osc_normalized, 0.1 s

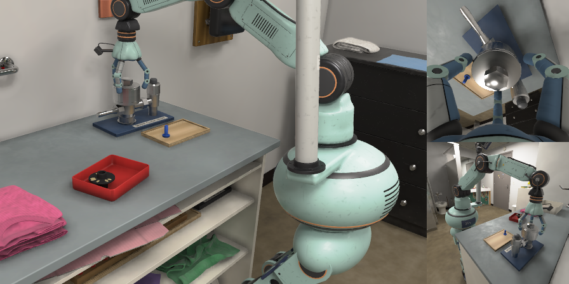R 622 114 146, 0 0 -100, 39 -92 -1, 99, tips 0 -57 147, 50 29 147, -49 29 147. Base. Camera -522 1157 607, 55 -74 -39, -79 -61 7

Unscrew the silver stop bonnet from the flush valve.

[-0.003, -0.013, 0.099, 0.000, 0.000, -0.014, -0.06, 0.000, 0.019, 0.000, -0.018, -0.011, 0.000, 0.018, -0.011, 0.000, 0.000, 0.000, 0.000]
